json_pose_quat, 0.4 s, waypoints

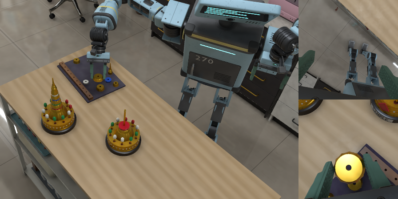R 350 -526 141, 48 20 -86, 38 -93 0, 51. L 364 233 427, 0 0 -100, 0 -100 0, 110. Base. Camera 1525 57 1356, -67 -17 -72, -34 94 9
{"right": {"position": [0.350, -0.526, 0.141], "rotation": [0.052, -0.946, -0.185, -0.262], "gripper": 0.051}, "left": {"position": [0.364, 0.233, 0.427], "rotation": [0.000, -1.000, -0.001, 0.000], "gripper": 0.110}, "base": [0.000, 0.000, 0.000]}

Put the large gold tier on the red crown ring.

{"right": {"position": [0.443, -0.418, 0.198], "rotation": [0.028, -0.958, -0.084, -0.273], "gripper": 0.041}, "left": {"position": [0.364, 0.234, 0.427]}}
